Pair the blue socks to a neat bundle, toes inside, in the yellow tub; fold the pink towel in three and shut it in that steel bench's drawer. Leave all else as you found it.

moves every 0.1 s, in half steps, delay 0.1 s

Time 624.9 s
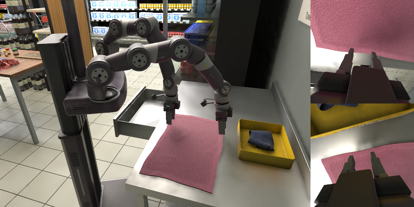C528 R579658467513599495466500406044e521553462 L517658490500600500466500406045e489539507

R492514501 L496514499
R486530498 L492532497
R488538498 L492540497
R490536500 L496536497
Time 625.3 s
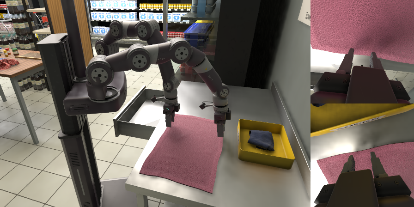C528 R578663466513599495466500406044e522556461 L516664489499600500466500406045e490544505

R492528501 L498526500
R496516501 L496516501
R498506502 L496508501
R498504502500500500490 L498506502498500500490
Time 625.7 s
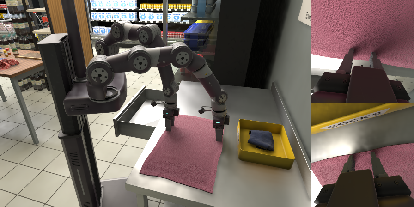C528 R577668466513599495466500406044e523559462 L516668489500600500466500406045e491547505

R500504502500500500490 L497506504500500500490
R499504504500500500490 L499504506500500500490
R499504506500500500490 L499506506500500500490
R499504506500500500490 L499506508500500500490
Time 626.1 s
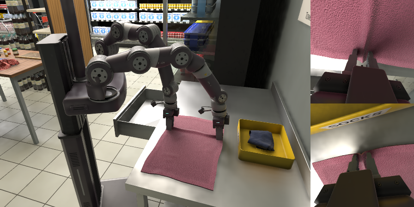C528 R577668467513599495466500406024e523560462 L516668489500600500466500406018e491547505

R499504506500500500490 L499504508500500500490
R499504504500500500493 L499504508500500500491
R499502504500500500493 L497504506502500500493
hold
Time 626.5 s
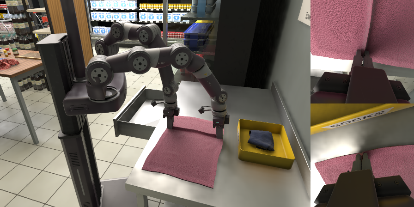C528 R578668468513599495466500406006e523560462 L517668490501600500466500406008e491547506

R498500502 L495502503
R498494500 L495496503
R498478502 L495478505
R498458502500500500490 L495460503
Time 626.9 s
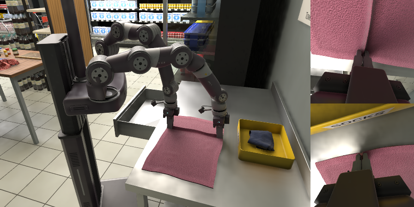C528 R578666468513599496466500406006e522558462 L517666490500600500466500406007e491545506

R496456501 L496458501500500500495
R498466500 L496468501
R498482500 L498484502
hold
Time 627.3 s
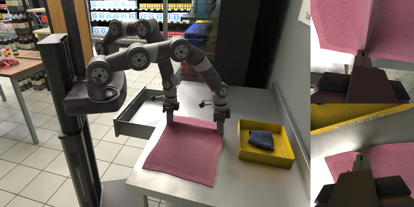C528 R577659467513599495466500406004e521553462 L516660490500600500466500406005e489540507

R500498502
L498498502
R498496502500500500500
hold
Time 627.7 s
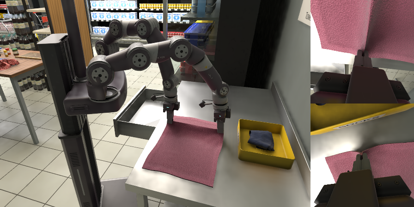C528 R578659467512599495466500406004e521553462 L516660490500600500466500406005e489540507

hold
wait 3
R500498502
hold
hold
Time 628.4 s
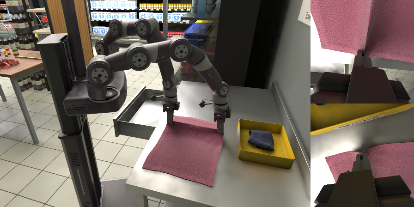C528 R578659468512599495466500406004e521553462 L516660490500600500466500406005e489540507

hold
R496478497500506500500 L498478512500506500500
R491454492502512500500 L502454523500514500500
R487430490504520503500 L505430533502520500500
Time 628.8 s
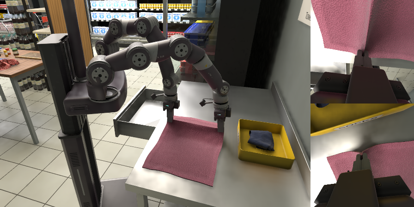C528 R577653466511599496460501408004e520549461 L517653493500600500459500409005e488536509

R483412491504526503500 L507416544502524500500
R480406497504528503500 L510410552504528499500
R479408503506530503500 L513410557506530499500
R476414508506532501500 L516416561506532499500
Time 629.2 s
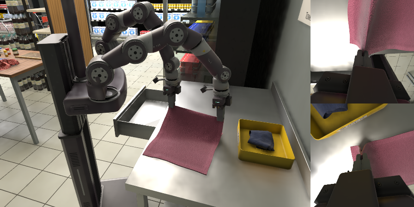C528 R574636466510599497444503417004e515534460 L520636503502600501443502418005e482521519

R474418512506532499500 L520420566507532497500
R471420516508532499500 L521420568507532495500
R469420519508532499500 L523422571507532495500
R466422523509532497500 L523424571507532495500
